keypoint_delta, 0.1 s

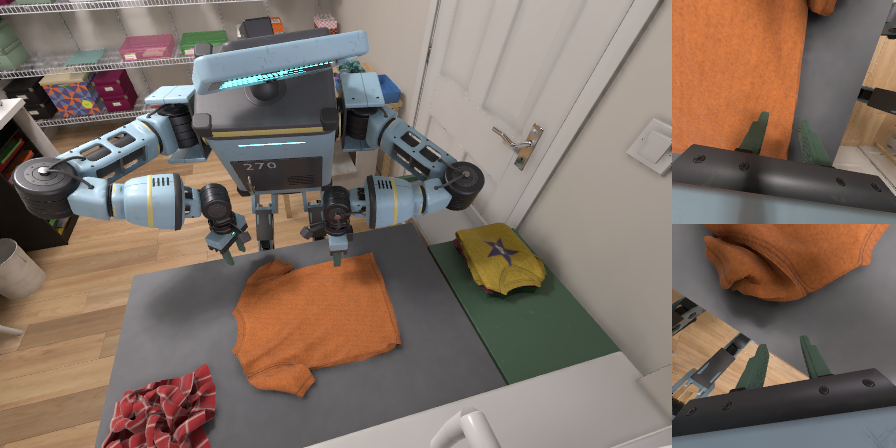R -293 726 562, 1 100 -1, -42 0 -91, 44. L 2 735 565, -1 100 0, -12 0 99, 42. Base. Camera 1553, 0 73 69, 100 0 0

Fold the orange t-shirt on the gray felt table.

R500500500 L500500500499500505500500496 B494528532
